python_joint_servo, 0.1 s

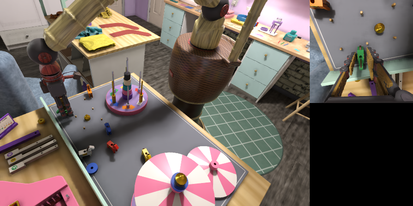R joints -16 57 19 49 0 53 0, 803 218 48, 0 1 -100, -27 96 1, 31. Torso joints 250. Camera 638 780 618, -29 -66 -70, -95 29 12
arm.servo_j([-0.278, 1.002, 0.340, 0.850, 0.006, 0.925, 0.003])
arm.gripper.move(0.031)
torso.move(0.250)

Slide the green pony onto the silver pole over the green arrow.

arm.servo_j([-0.277, 1.010, 0.337, 0.844, 0.006, 0.930, 0.003])
arm.gripper.move(0.012)
